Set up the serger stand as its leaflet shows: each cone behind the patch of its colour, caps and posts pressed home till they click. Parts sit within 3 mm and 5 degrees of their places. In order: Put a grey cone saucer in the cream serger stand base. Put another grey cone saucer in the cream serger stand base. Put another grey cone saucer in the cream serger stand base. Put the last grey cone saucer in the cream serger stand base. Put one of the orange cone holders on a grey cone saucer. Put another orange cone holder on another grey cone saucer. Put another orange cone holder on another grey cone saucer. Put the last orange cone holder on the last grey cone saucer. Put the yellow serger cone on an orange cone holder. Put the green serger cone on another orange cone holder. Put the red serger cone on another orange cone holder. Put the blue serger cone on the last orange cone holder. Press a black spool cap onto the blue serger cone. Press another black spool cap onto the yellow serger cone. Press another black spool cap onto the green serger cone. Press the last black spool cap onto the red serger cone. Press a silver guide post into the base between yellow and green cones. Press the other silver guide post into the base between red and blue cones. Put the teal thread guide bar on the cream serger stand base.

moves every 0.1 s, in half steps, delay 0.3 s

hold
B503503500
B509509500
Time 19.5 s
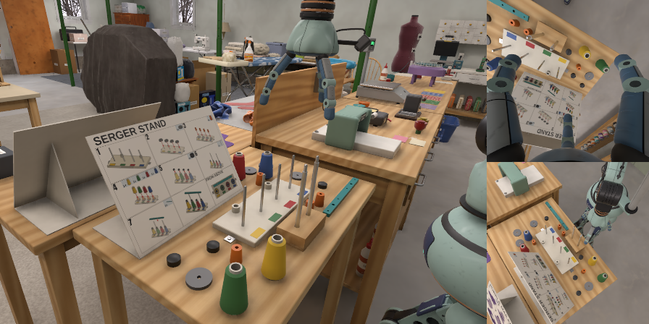C524 R535535399500600499437500422142t500418647i571541647m429541647e620457405

B515514500
B516515500
B510509500
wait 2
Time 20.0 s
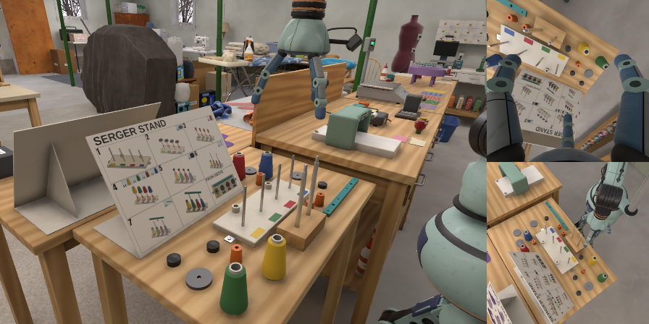C524 R529535399500600499437500422142t500418647i571541647m429541647e616457404

hold
hold
hold
hold
hold
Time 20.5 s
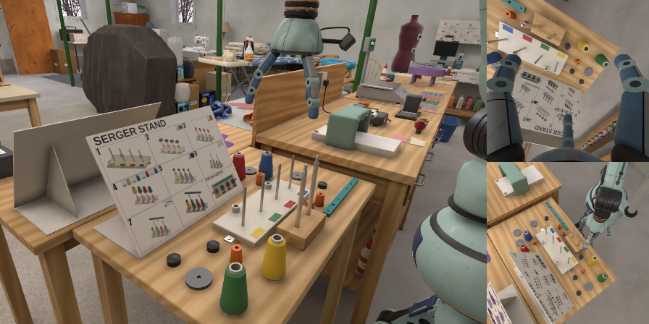C524 R527535398500600499437500422142t500418647i571541647m429541647e613457404

R496494496t500509500i492495500m508495500
R488490492t500512500i490494500m510494500
R478496488t500511500i491495500m509495500
R468506482t500508499i491495499m509495499
R453524471t500506500i491495500m509495500
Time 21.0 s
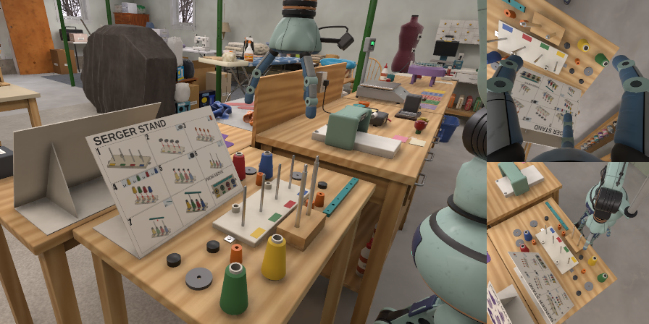C524 R526534398500600499437500422136t500424647i566538647m434538647e612457404

R440544462t500505500i491495500m509495500
R433558458t500506500i490494500m510494500
R432568459t500507500i490494500m510494500
R436574461499502501500t500508500i490494500m510494500
R439578463t500508500i490494500m510494500
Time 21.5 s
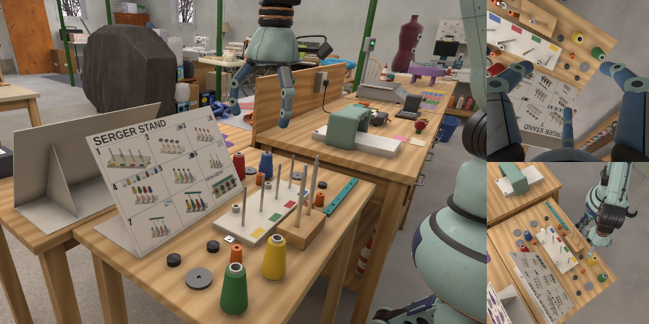C524 R515540390501600500437500422106t500436647i552530647m448530647e601461402

R443582464t500508500i496498500m504498500
R446586467t500508500i496498500m504498500
R453590471t500509500
R458594475500502503500t500502500i494497499m506497499
R464596478t500512498i482489495m518490495
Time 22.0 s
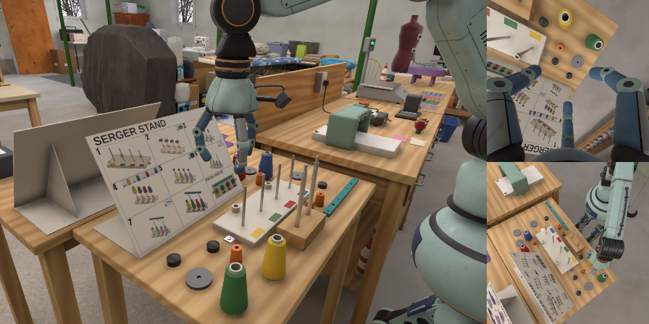C524 R498561380501600499436500423078t500449647i539522647m461522647e582474396

R468598482t500505499i495497499m505497499
R474600484t500502500i505503501m495503501
R480602490
R485602492499502501500
R491598495
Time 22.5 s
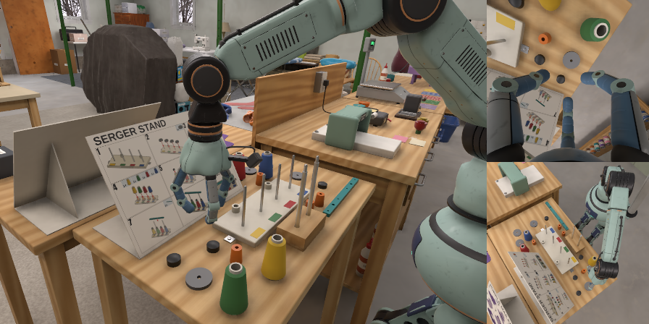C524 R487590373501600500435500424057t500460646i530517645m470518645e565492390

R494582497
R497566500
R500544500
R500528500
R500512500
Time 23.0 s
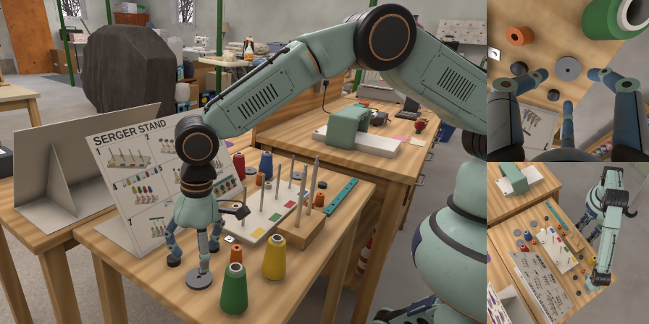C524 R485612372501600499435500424068t500458646i536521646m464521646e558504389

hold
hold
R503510500
R504522498499500501500
R503530500
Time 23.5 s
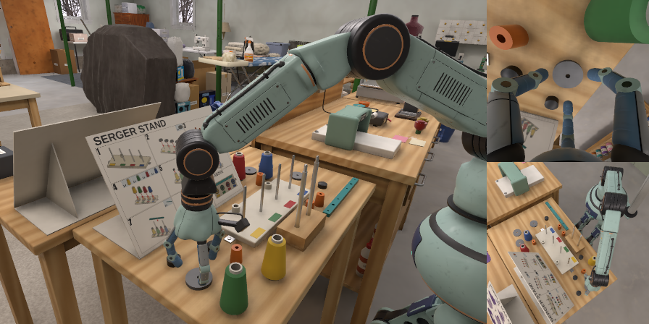C524 R485617372500600499435499424068t500458646i536521646m464521646e556507389

R503532500t500506500i495497500m505497500
R500524500t500501500i498499500m502499500
R500512500t500503499i496497499m504497499
R500506500t500505500i496498500m504497500
Rt500504500i496498500
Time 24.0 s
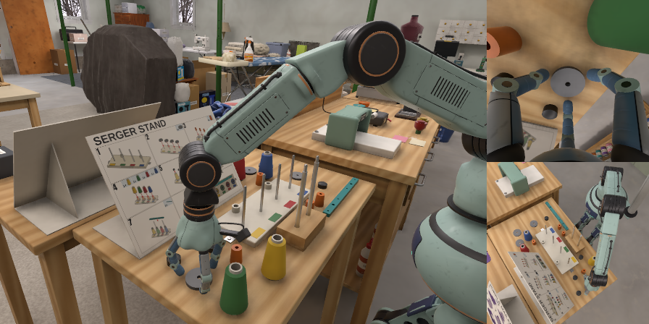C524 R486624372500600498435499424063t500461646i534520647m466520647e555510389

Rt500504501i497498501m503498501
Rt500504500i496498500m504498500
Rt500505500i500501500m504498500
R499500499t500502499i497498499m503499499
R499496499t500503499i495497499m504498499
R500486500t500502499
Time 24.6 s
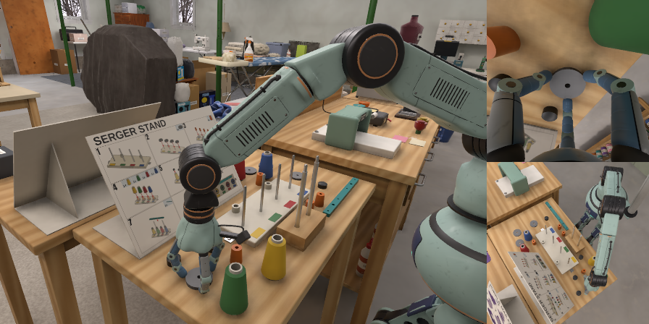C524 R486624372500600499435499424053t500465647i530517647m470517647e555511388

R501474501
R503454506i496498499
R508434512500504500500
R515420528500512500500
R522416541500518500500
R529418554501522499500
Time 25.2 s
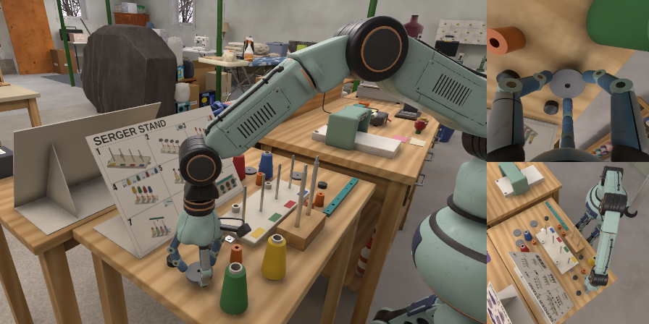C524 R486618372499600498435498424053t500465646i529517647m470517647e556507389

R534426564501526499500
R537434572500526500500
R540440577500528500500
R542448579500526497500
R543456580500524497500
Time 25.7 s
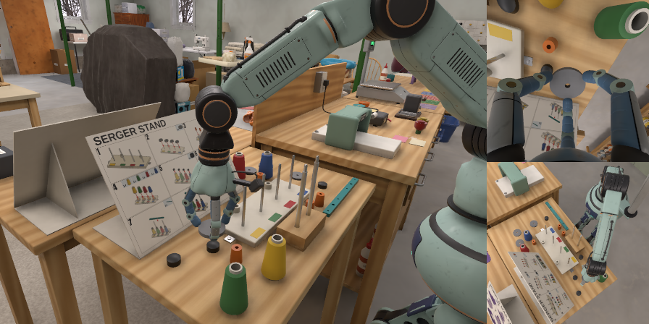C524 R492597384499600499423498437053t500465646i529517647m470517647e566489396

R543464577501518499500
R539472573501512499500
R531490558501506499500
R523506543
R514518526
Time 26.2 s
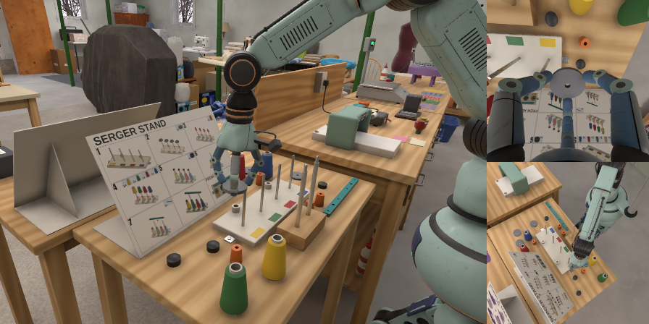C524 R503584406498600499410498455053t500465646i529517647m470517647e579476406

R506522514
R503520506
R501516501
R500510500
hold
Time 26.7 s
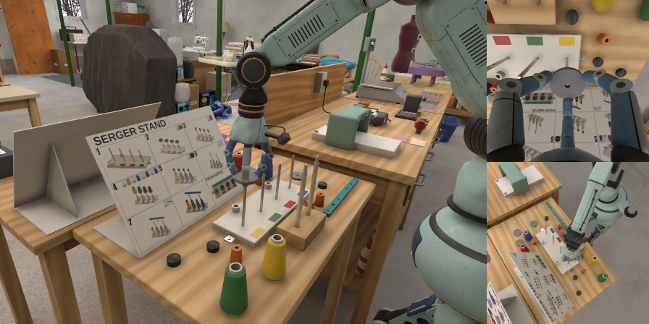C524 R509585416499600499409499458053t500465646i529517647m470517647e582475410

hold
hold
R499502499497500500500
R496506499
R497508500499500501500
R500508500
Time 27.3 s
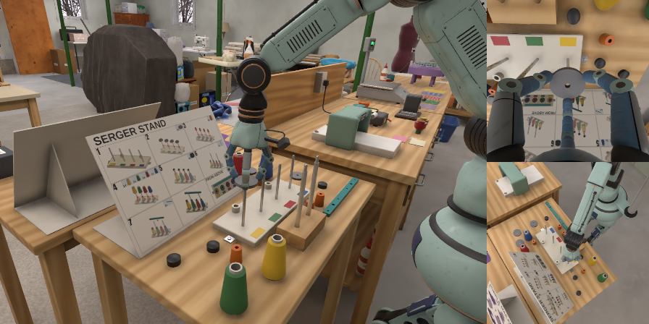C524 R509587416499600499409499458053t500465646i529517647m470517647e581475411

R500510500
R500516500
R500530500
R500544500
R500560500
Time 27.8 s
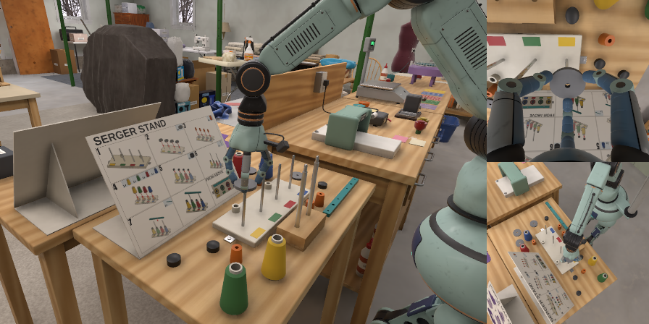C524 R508590416498600498409498458053t500465646i529517647m470517647e580476411

R500572500
R500574500
R500566500
R500550500
R500530500t500502500i497498499m503498499
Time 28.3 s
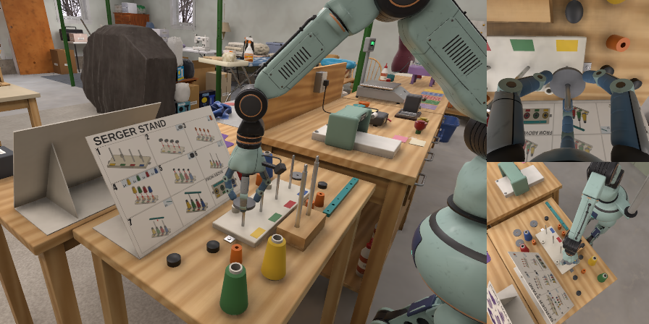C524 R508607416499600498409498458053t500465646i529517647m470517647e572484412

R500514500t500501500i499499500m501499500
R500506500t500499500i501501500m499501500
Rt500497500i503502500m497502500
Rt500495500i504503500m496503500
Ri505503500m495503500
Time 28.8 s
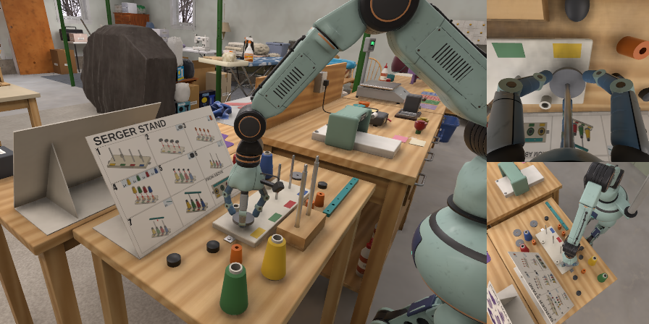C524 R508615416498600498409498458054t500465647i530517647m470517647e569488413

Rm497502500
hold
R500498500t500499500
R500488500
R500474500
R500450500
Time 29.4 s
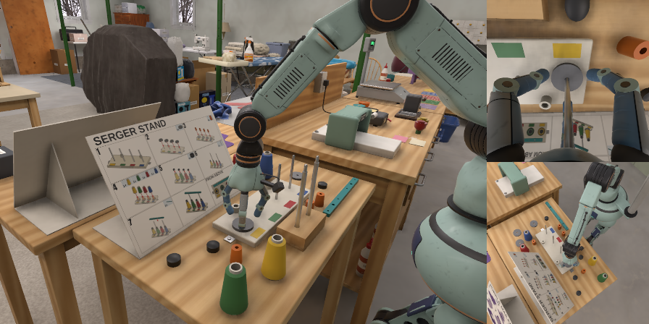C524 R508615416498600498409498458065t500460647i535520647m465520647e569488413

R501426501
R502408507499498499500
R503398514499496499500
R506404529500494500500
R509412546501492499500
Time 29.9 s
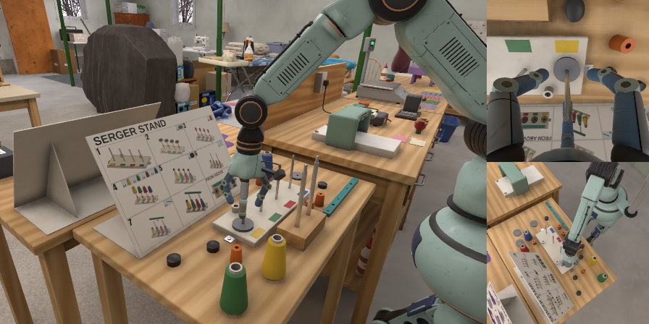C524 R508604416498600498409497458066t500459647i535521647m465520647e574483412

R514430567501490499500
R520446585501488499500
R523464597501486499500
R523476602501486499500
R522490604500486500500
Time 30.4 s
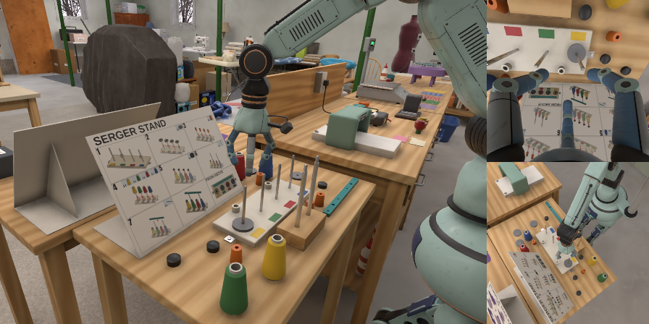C524 R510580426498600498412497452066t500459647i535521647m465520647e585473414

R522500604500484500500
R523506605501484499500
R523508605501484499500t500499500m499501500
R525514604501484499500
R525518604503484500500
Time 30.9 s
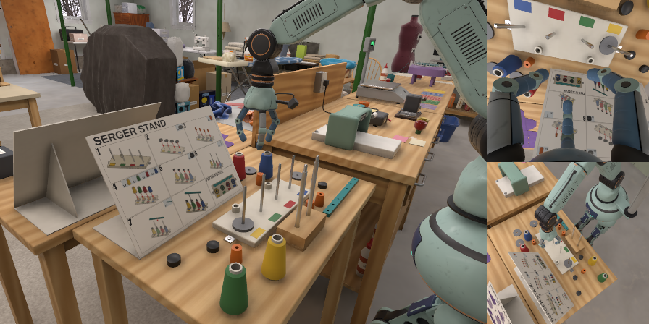C524 R516574454498600497420497440066t500459647i535521647m465520647e589473424

R523522602503486500500
R523524602503486500500
R523530602501486499500
R525534601501486499500
R523540597503488500500
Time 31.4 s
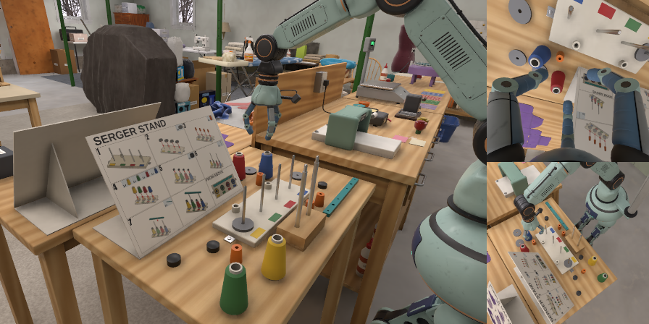C524 R523578482499600498430498429067t500458647i535521647m464521647e588480437

R521548592503490500500
R518560584501492501500
R516570574501492501500
R511582556
R506590535
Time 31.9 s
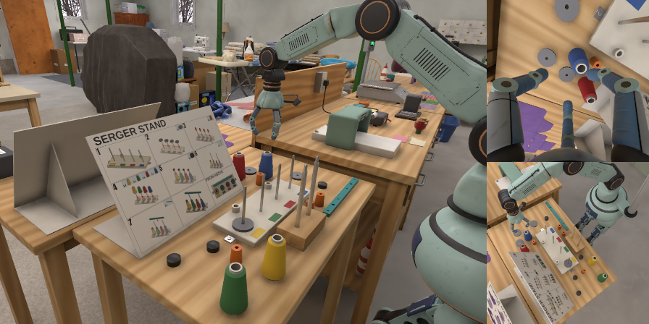C524 R529588509500600498439499421067t500458647i535521647m464521647e586494453

R504584517
R500570506
R500548500
R499530499
R499512499
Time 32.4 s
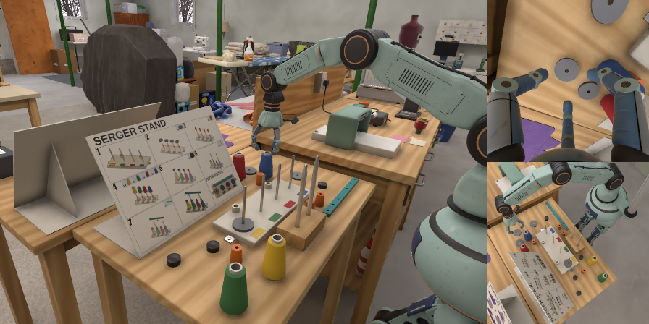C524 R532612523500600498442499419067t500458647i535521647m464521647e583514464

hold
hold
R497502500
R493506502
R493514502
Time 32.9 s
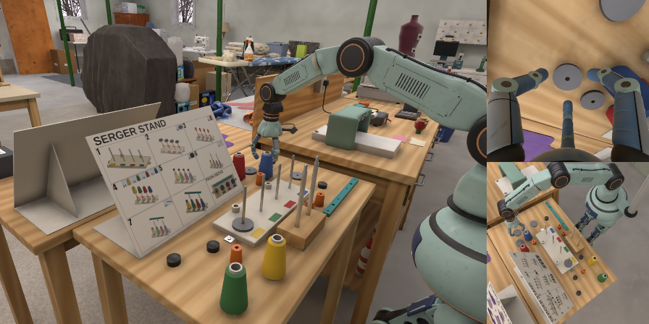C524 R531617522500600499442499419067t500458647i535521647m464521647e583516464

R497520500
R500526500501500501500
R500528500t500506500i495497500m505497500
R500524500t500501500i498499500m502499500
R500514500t500503499i495497499m505497499
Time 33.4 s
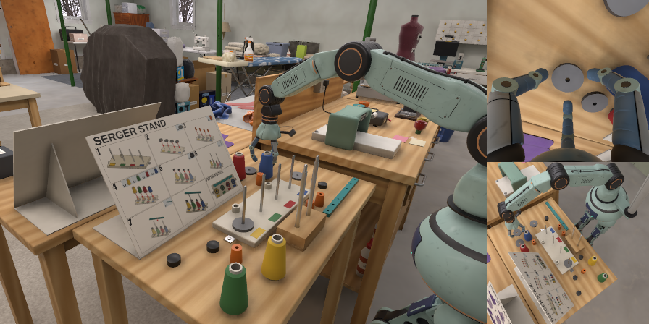C524 R530620523500600499441499419067t500458647i535521647m464521647e582519465

Rt500505500i495497500m505497500
Rt500505500
Rt500504500i496498500m504498500
Rt500501499i498499499m502499499
Rt500502499i496498498m504498498
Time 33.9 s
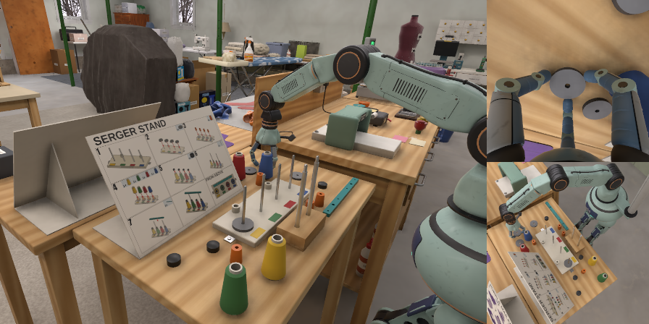C524 R530624522499600499441499419055t500464646i531518647m469518647e581521465

R500500500m504498499
R500494500i496498499
R500484500t500503500
R501470501i497498500
R506446497500502500500
R511426491500506500500
R522410479499514499500
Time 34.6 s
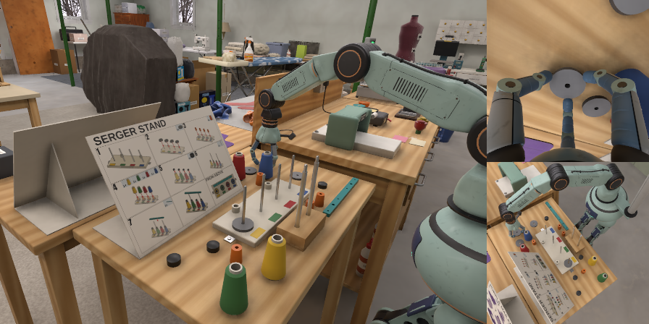C524 R530622523499600499441499419054t500465646i530517646m470517647e581520465

R534404469499520499500
R542408454500524500500
R545420441500528500500
R546430426499532499500
R543442414499532499500
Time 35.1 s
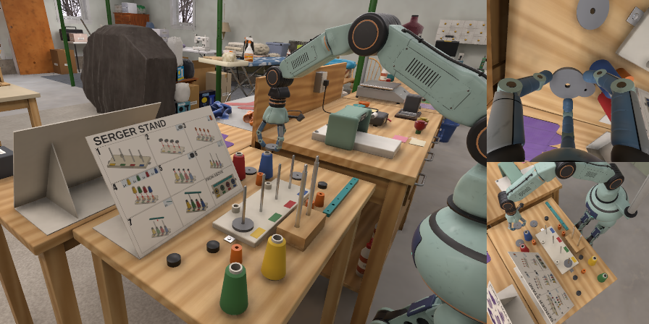C524 R536600518499600500432499426054t500465647i530517647m470517647e586502459

R534452406499530499500
R526460400497528500500
R514474396497524500500
R502484399499520499500
R493498413
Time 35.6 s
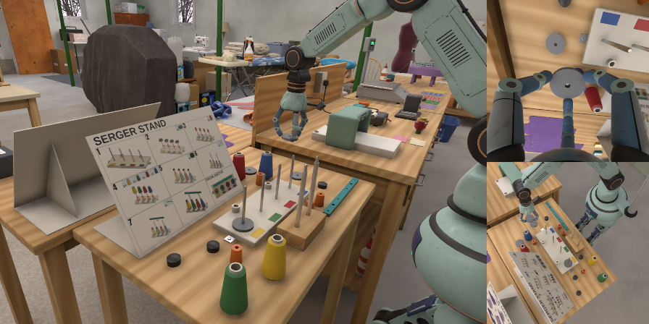C524 R547584496499600501414499448054t500465647i530517647m470517647e597477443

R490510431
R490522458
R495528479497502500500
R497526492
R499518499
